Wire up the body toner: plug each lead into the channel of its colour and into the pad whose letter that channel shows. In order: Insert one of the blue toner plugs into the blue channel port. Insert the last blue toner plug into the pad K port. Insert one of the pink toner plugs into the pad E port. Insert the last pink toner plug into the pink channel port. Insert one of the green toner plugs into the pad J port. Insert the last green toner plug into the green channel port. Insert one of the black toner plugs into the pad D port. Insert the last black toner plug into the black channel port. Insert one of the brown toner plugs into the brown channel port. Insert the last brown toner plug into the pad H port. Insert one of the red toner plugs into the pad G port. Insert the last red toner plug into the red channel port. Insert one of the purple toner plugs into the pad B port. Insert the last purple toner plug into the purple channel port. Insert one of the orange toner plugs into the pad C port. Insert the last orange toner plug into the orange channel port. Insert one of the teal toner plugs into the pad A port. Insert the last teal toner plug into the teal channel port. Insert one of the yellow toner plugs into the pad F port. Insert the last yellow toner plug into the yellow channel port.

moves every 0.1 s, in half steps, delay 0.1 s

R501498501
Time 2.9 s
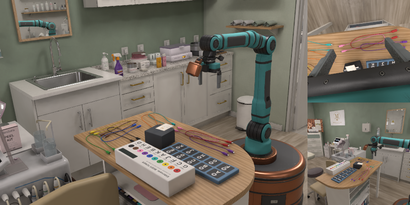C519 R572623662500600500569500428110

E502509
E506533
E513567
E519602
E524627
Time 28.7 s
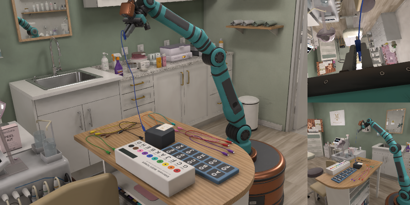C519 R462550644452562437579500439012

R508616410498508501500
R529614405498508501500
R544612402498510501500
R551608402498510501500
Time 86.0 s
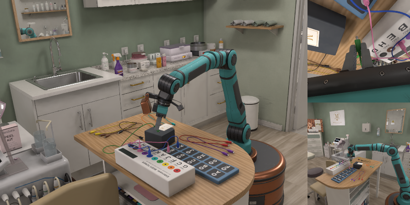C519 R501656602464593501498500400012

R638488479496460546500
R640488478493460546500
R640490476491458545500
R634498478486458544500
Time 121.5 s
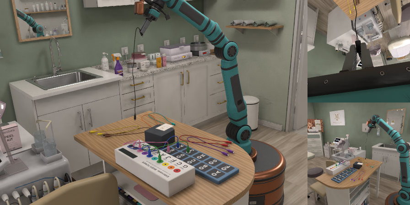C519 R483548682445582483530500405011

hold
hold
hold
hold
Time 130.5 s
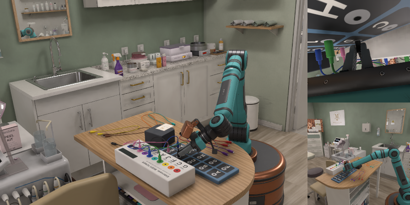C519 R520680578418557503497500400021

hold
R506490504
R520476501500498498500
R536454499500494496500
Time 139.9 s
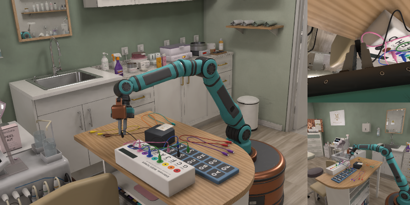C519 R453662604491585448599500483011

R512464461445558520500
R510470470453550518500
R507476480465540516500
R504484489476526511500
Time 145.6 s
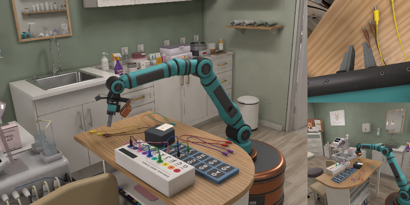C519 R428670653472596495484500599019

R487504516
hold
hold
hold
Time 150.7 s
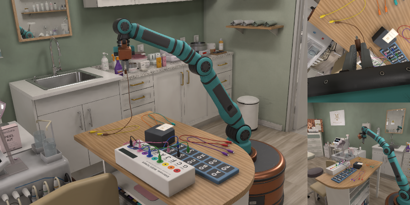C519 R459594669500600490600501507011

R534420507474560503500
R529430506478552505500
R524438507483544506500
R523444506485540506500
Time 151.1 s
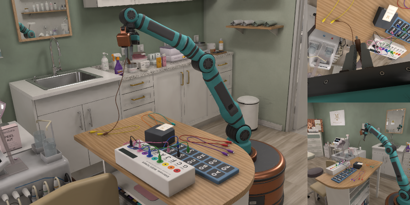C519 R464582670494597477596500473011

R521450505486536507500
R519450505486536508500
R519452507486534509500
R517452507489534508500
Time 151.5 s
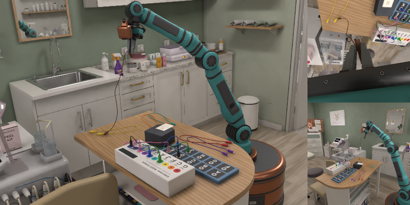C519 R467574671485595471588500453011

R518452508489534509500
R519452507489534509500
R519454506490534510500
R519450508489534512500
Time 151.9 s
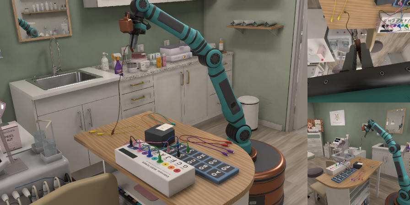C519 R470566672474592469577500436011

R519446510488538513500
R522436512487546515500
R527426515488552519500
R527428515489552519500
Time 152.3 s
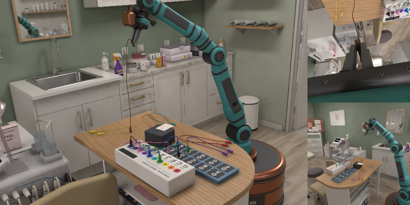C519 R472558674462588470561500421011

R522436514490544517500
R515458509494530513500
hold
hold
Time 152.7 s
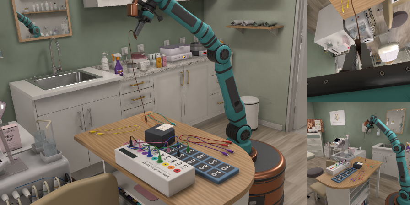C519 R475549676449582476542500409011

R504494500
R504496500
hold
hold
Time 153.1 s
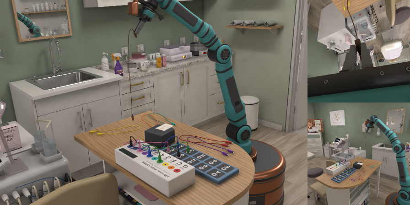C519 R475548676447582477540500409011

hold
hold
hold
hold
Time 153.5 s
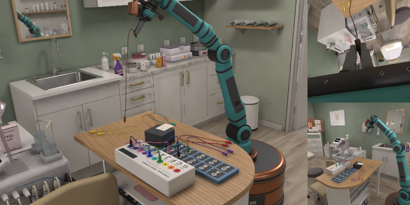C519 R475548676448582477541500409011

hold
hold
hold
hold
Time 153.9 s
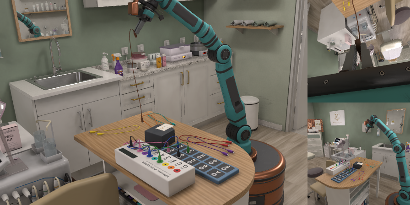C519 R475548676448582477541500409011

hold
hold
R493506475498500504500
R484516447497500507500
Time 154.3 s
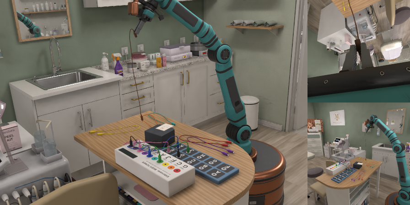C519 R475548676448582477541500409011

R475534412495500511500
R474550390494498513500
R482566383494498515500
R493578383494498513500
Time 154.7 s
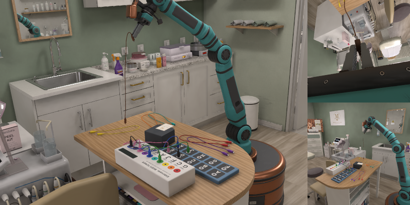C519 R472553665444579476540501409011

R502590387492498512500
R512596391493496510500
R516602396493496510500
R521604400495496511500
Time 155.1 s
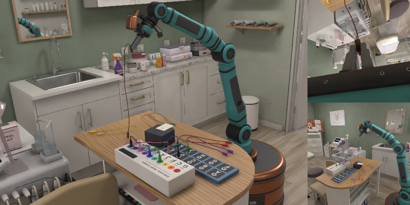C519 R471568645439574472542500409011

R521606402496496509500
R523606403496496509500
R523606405496496509500
R522608404494496508500
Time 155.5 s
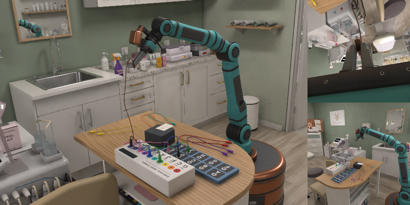C519 R473585630436570469543500410011

R523608402494496508500
R522608404494496508500
R523608404496496509500
R522608406496496509500
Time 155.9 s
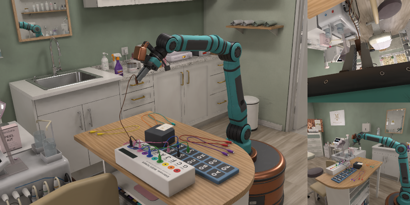C519 R476600616434567467545500411011

R522610408496496507500
R521612412496496507500
R520618418495496506500
R517622428495498506500
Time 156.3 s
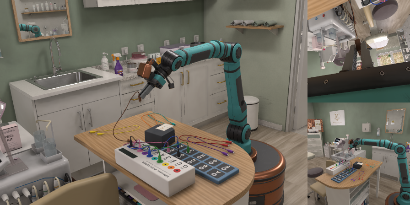C519 R479617601431563464547500411011

R515622442495498504500
R510618460498498504500
R508598477
R506578489
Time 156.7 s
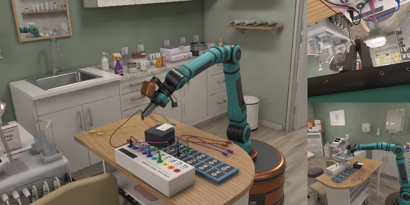C519 R481639591430560462548500412011

R504548497
R502524501
hold
hold
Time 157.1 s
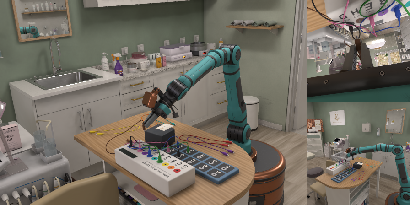C519 R482647590430560462548500412011

hold
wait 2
R499498502
R498498504
hold
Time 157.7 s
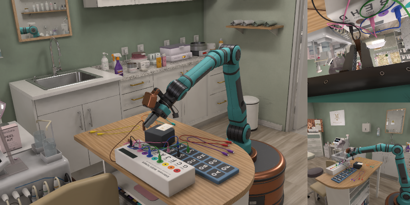C519 R482647590430560462548500412011

R501496503
hold
hold
R483500481
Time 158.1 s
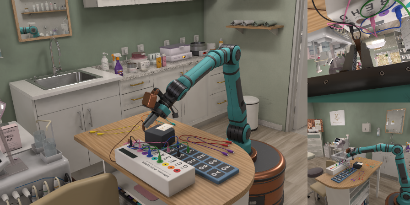C519 R482647590430560462548500412011

R465510463
R455538453
R459568457
R475578475
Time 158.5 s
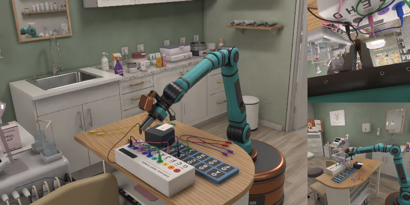C519 R476652584430561462548500412011

R487574486
R490550485
R486526479
R480512471
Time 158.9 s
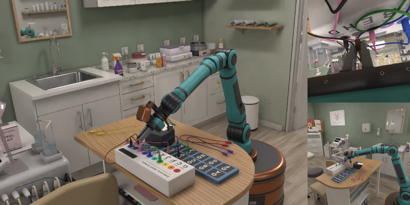C519 R474661581430560462548500412011

R474502468
R472496469
R471496470
R477496479
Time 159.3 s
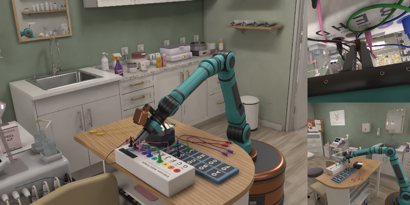C519 R469662576430561462548500412011

R489496492
R505498512
R517498532
R533496548
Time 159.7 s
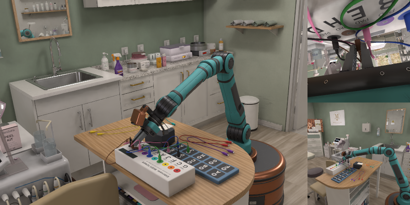C519 R469662576430560462548500412011

R543492555
R537492545
hold
hold
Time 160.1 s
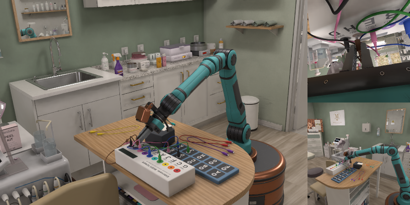C519 R474661583430560462548500412011

hold
R502496501
hold
hold
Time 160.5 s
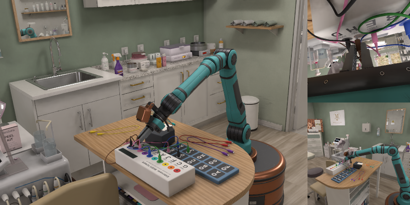C519 R474661583430560462548500412011

R496498498487500502500
R489498496475500504500
R484500496465500506500
R483500493463500505500
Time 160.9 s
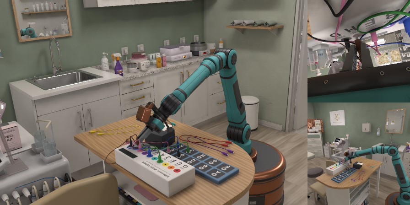C519 R473661582429557458548495412011

R489502496473500504500
R495502497
R500504500
R500506500497500501500
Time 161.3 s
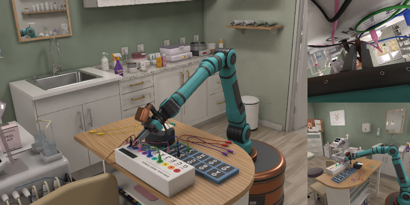C519 R471662581428549450548483414011

R500506500
R501508498502500501500
R499504497512500500500
R500504496524500497500
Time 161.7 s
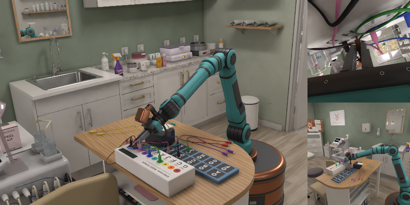C519 R471663581428548451548484414011

R499504493532500495500
R499504493535500494500
R501504494527498496500
hold
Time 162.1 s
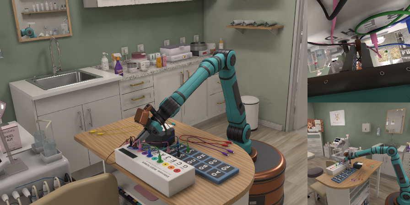C519 R471663580429557459548496412011

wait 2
R502502501501500498500
hold
R502502501492500498500
R502502505477500501500
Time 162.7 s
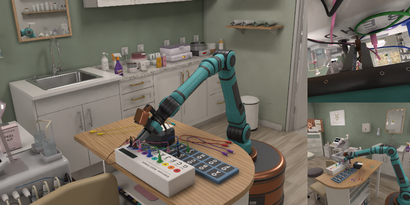C519 R471663580429559461548500412012

R502504505470500502500
R503506506471500503500
R503508504481500501500
R504510502
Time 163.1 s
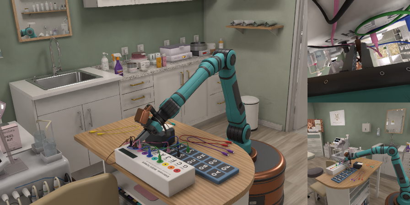C519 R471663581428550452548487413012

R503510499502500497500
R502510497514500496500
R500508496524500495500
R501508494531500494500
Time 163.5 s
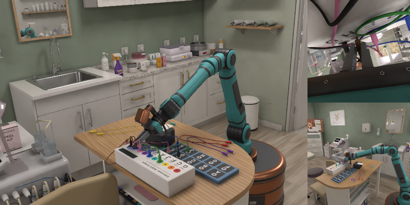C519 R471664581428551454548488413012

R501508494528498495500
hold
hold
hold
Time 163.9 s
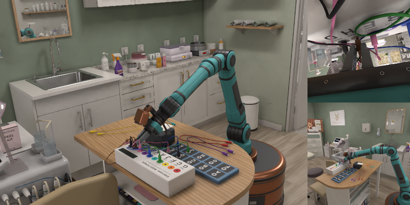C519 R471664580429558461548499412012

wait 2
R502510501
R502514501
R502516501
R500520500
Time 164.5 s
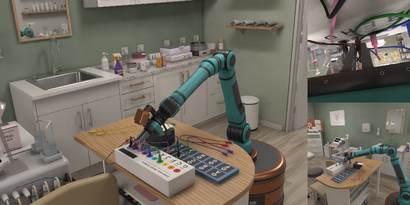C519 R471664580429558460548499412012

hold
hold
hold
R500520500505502491500
R498520499507500488500
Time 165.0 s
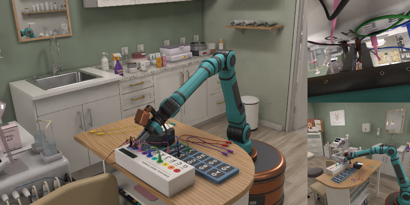C519 R471664580428557460548499412012

R498522499508500486500
hold
R500520500
hold
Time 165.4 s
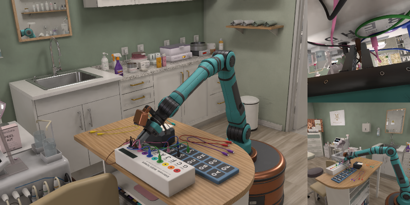C519 R471665580431561462548499412012

R500516500504500497500
hold
hold
hold
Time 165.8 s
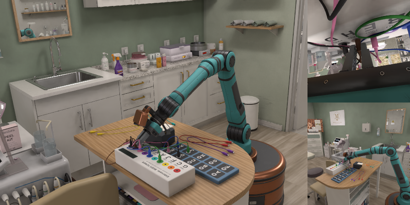C519 R471665580431561462548500412012

hold
R500508500
R500502500503500495510
R500502500502500496508
hold
